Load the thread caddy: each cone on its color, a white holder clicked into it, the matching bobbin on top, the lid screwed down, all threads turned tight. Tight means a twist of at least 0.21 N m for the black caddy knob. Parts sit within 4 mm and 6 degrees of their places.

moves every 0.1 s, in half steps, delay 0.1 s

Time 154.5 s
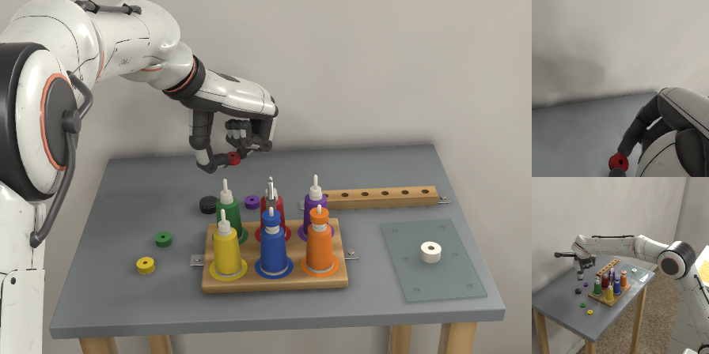C534 R480635468502600502579498561006t525546654i525585656m509562591r486558581l469559573e451545342

R538442424
R538448424500498498500r500502499
R538458426
R534478436
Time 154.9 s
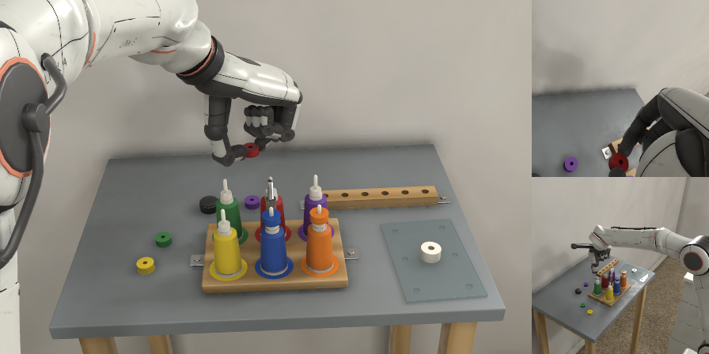C534 R488623452502600502578497562007t525546654i525585656m509564589r486560579l469560572e452536325

R527500449
R516516467
R507520484498498500500
R502516494
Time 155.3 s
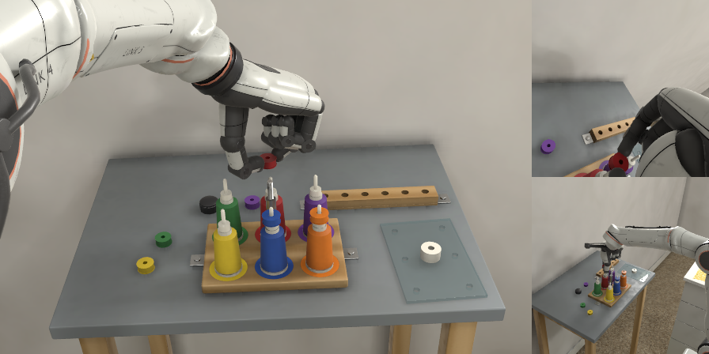C534 R494621441502600502578497562007t525546654i525585656m509564589r486561579l469560572e452532316

hold
hold
hold
hold
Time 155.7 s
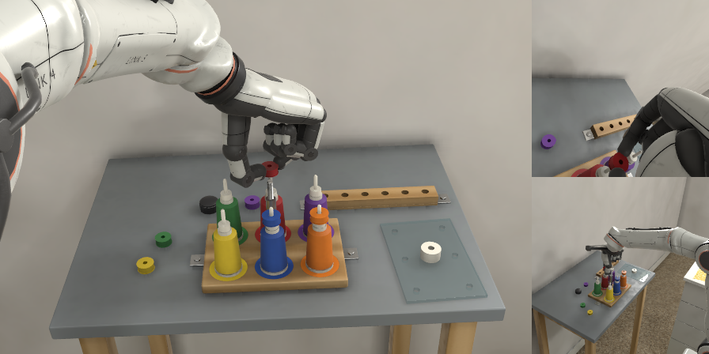C534 R494624441502600501578497563007t525546654i525585656m509564589r486561579l469560572e453532316

hold
R500500500
R502502500
R502506498
R500508498
R500510498
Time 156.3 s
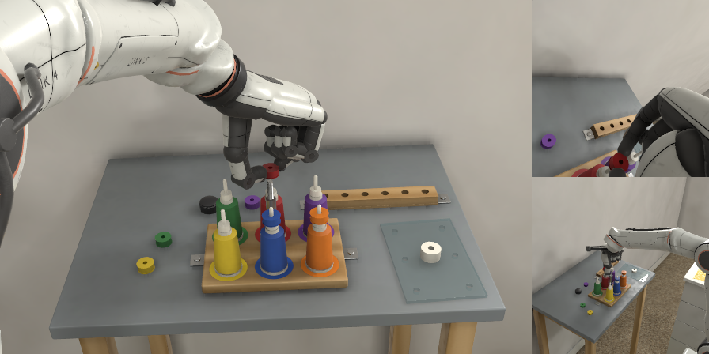C534 R494625441502600501578497563007t525546654i525585656m509564589r486561579l469560572e453533317

R500510498
R500510498
R500508498
R500508498
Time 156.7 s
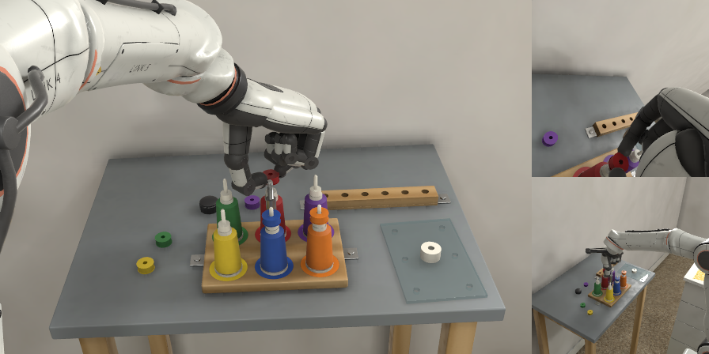C534 R494628441502600501578497563007t525546654i525585656m509564589r486561579l469560572e453533317

R500508498
R500510498
R500510498
R500510498
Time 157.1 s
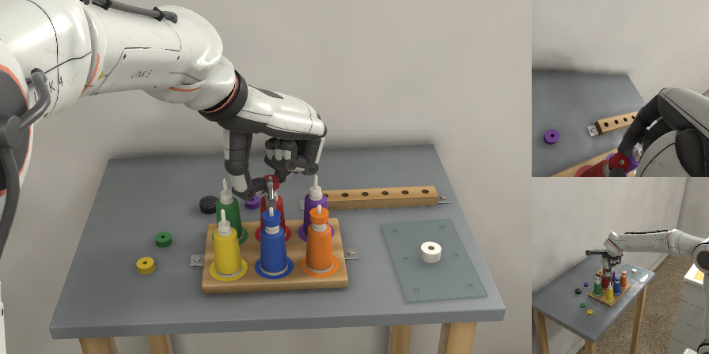C534 R494630441502600501578497563007t525546654i525585656m509564589r486561579l469560572e453533318

R500510498
hold
hold
hold
hold
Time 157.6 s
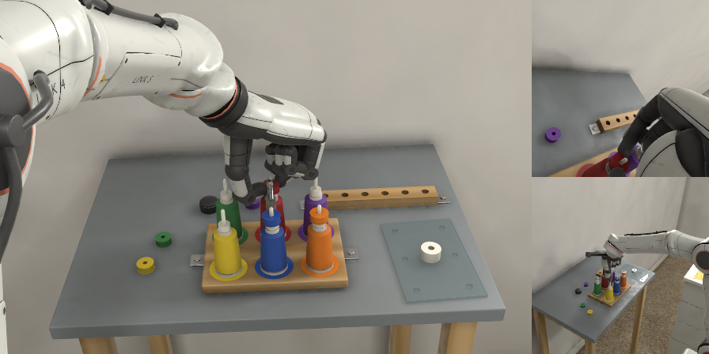C534 R494631441502600502578497563007t525546654i525585656m509564589r486561579l469560572e453533319

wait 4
Rt500504499i501496498
Rt500501500i500499500
R500498498t500499500i500501500
Rt500498500i499502500
Ri500502500
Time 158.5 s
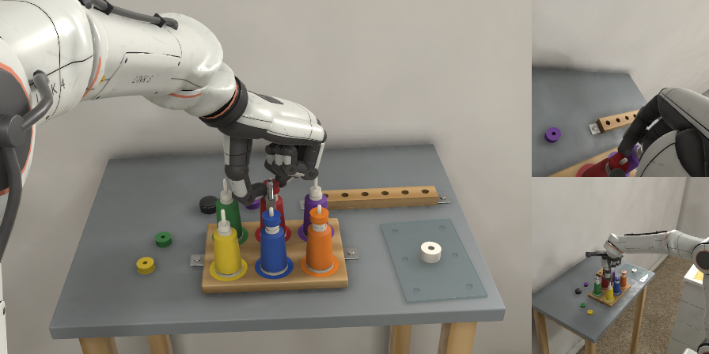C534 R494631441502600501578497563009t524544655i525586657m509564589r486561579l469560572e453533319

Rt500497500i500502500
Rt500494500i500507500m500499505r500498503l501498503
Rt500495500i499507500m500498510r500498505l500498505
Rt500498500i499505500m500497511r500495507l501497509
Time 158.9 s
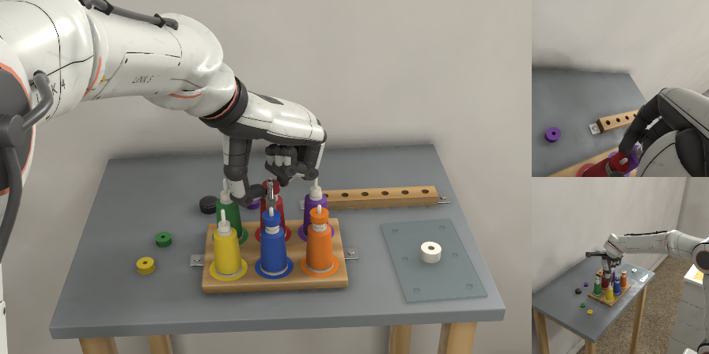C534 R494632441502600501578497563015t524540654i525591657m509563592r486560581l469558573e453533319

Rm500500509r500498509
Rm500501506r500500506l501500504
Rm500501504r500501505l501500502
R500492498r500500503l500500502
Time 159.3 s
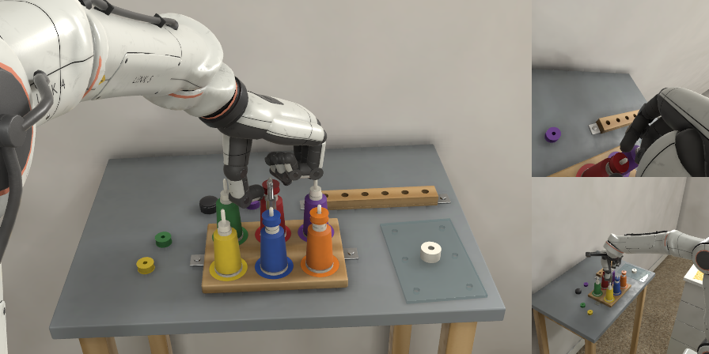C534 R494632441502600501578497563017t524539654i524594657m509562603r486557590l469557581e453533319

R500476498r500500503l501499503
R496460498m500500501r500500502
R486452495500502500500
R469456490
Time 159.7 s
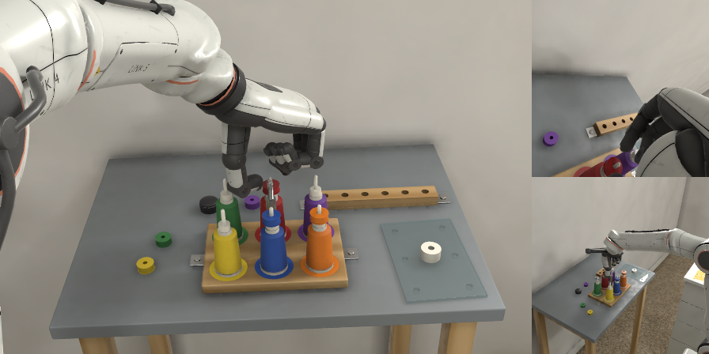C534 R494626441502600502578497563017t524539654i524594657m509562605r486557593l470556584e453533317

R439468483500502500500
R415484475498504500500
R403498472498506502500
R402510470498506502500
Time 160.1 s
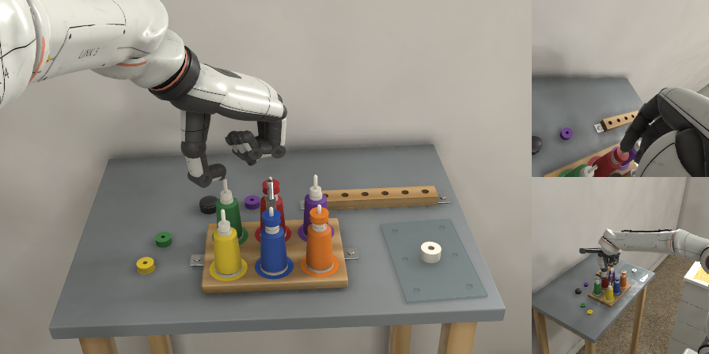C534 R479620437503600502579497561017t524539654i524594657m509562605r486557593l470556584e449531312

R403522472498506502500
R405534473498506502500
R413548475498504502500
R425564478498504504500
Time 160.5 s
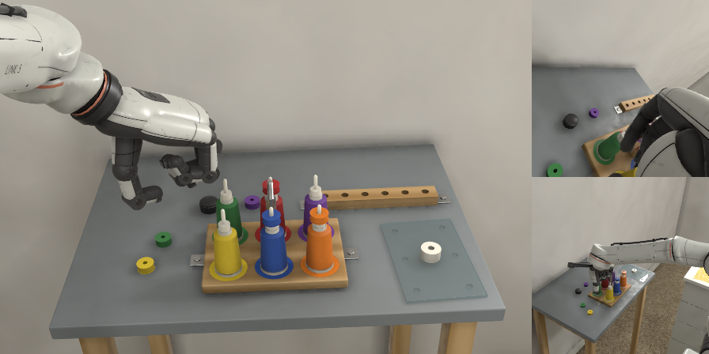C534 R459626431503600501582497557017t524539654i524594657m509562605r486557593l470556584e446530309

R445578483498504504500
R465580488498504502500
R484572495
R496558498
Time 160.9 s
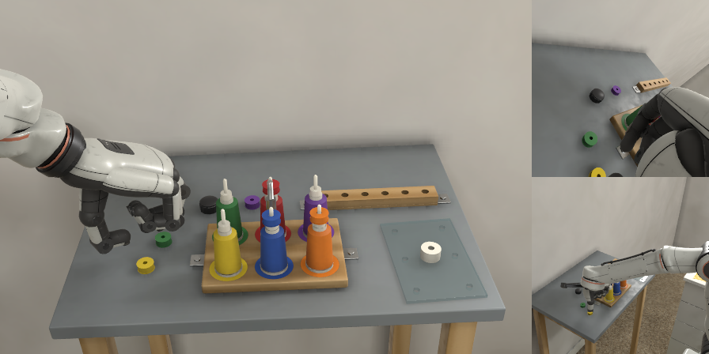C534 R448642428502600500584498554017t524539654i524594657m509562605r486557593l470556584e442532314

R502538498
R502520496
R500508498
hold
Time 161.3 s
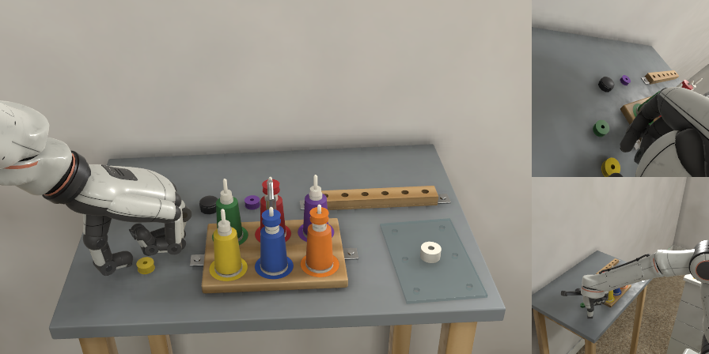C534 R448650428502600500584499554017t524539654i524594657m509562605r486557593l470556584e441533318

hold
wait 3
R502496498
hold
hold
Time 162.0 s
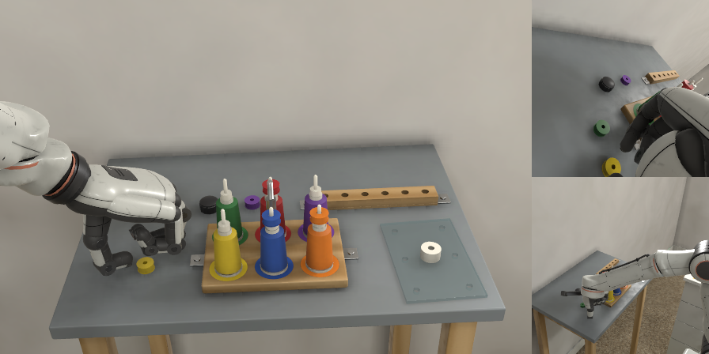C534 R448650428502600500584499554017t524539654i524594657m509562605r486557593l470556584e441533319

hold
R502512500
R502526498
R502528498
R500516498
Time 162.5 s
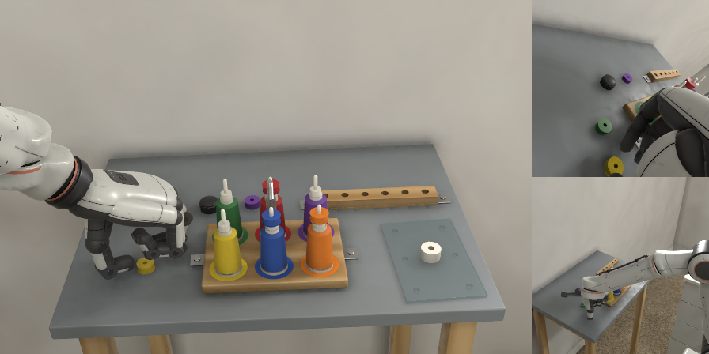C534 R448653428502600500584499554017t524539654i524594657m509562605r486557593l470556584e441534320

R500508498
hold
hold
Rt500505500i500495500
hold
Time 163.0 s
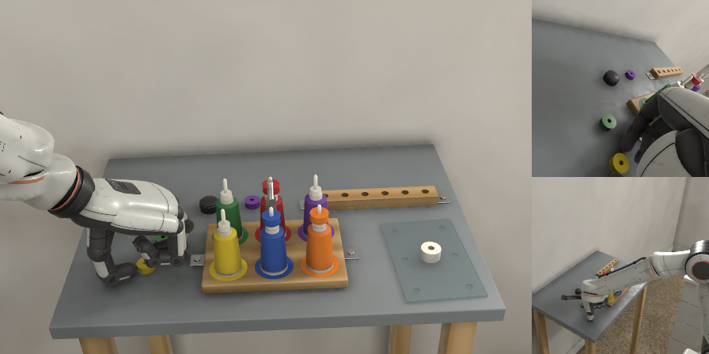C534 R448655428502600500584499554017t524539654i524594656m509562605r486557593l470556584e441534321

hold
Rt500502500i501495500
hold
Rt500501500i501496500
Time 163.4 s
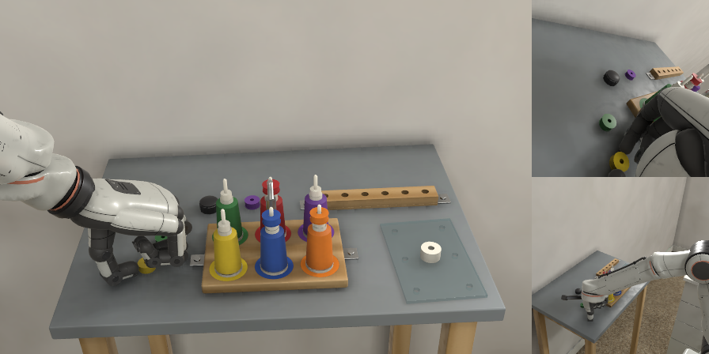C534 R448655428502600500584499554010t524544654i525589656m509562605r486557593l470556584e441534321

Rt500499500i500499500
Rt500502498i500498498m500500497r500500497l500500498
Rt501505497i501495497m500499495r500500496l501500496
Rr500500496
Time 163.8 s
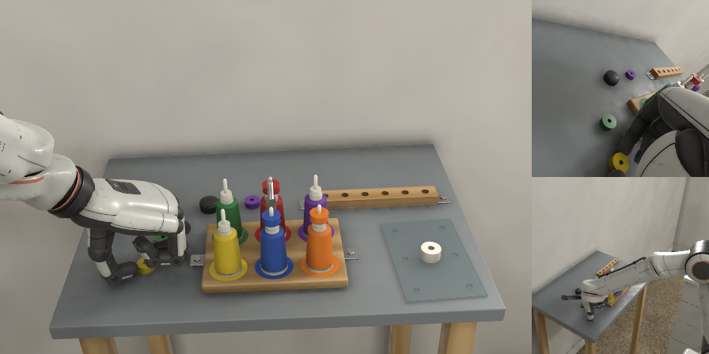C534 R448655428502600500584499554009t524543654i525587656m509562605r486557593l470556584e441534321

Rt501507498i501494498m500500495r500500496l501501496
Ri500494499m500500495r500500496l501501496
R502488498r500500496
R502472498m500500496r499501496l500501497
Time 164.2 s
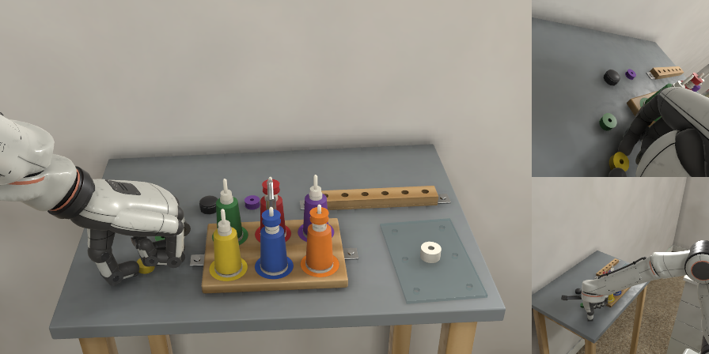C534 R448655428502600500584499554007t525545653i526586655m509561598r486557587l470556579e441534321

R510450497500496500500t501507498i501493497m500500496r499501496l500501497
R522428495500490500500m500500496r499501496l500501497
R539418492500486500500m500501496r500501497l500501497
R553416489500484500500
